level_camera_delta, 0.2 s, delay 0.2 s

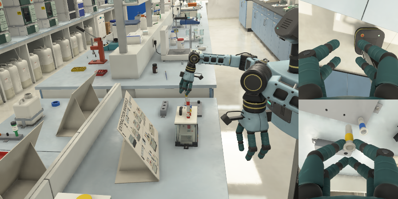R 163 656 1634, -31 95 -3, 11 0 -99, 8, tips 19 -10 130, 19 14 130, -19 5 128, -19 -5 128. L 260 480 705, 0 100 0, -11 0 99, 30, tips 19 23 131, 19 -23 131, -19 -23 131, -19 23 131. Base. Camera 798, -3 39 92, 100 7 0

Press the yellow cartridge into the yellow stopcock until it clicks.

R493441414500496500492t500524487i500464478m500474482r500526482 L500500500500500500501t500500500i500500500m500500500r500500500 B500500500
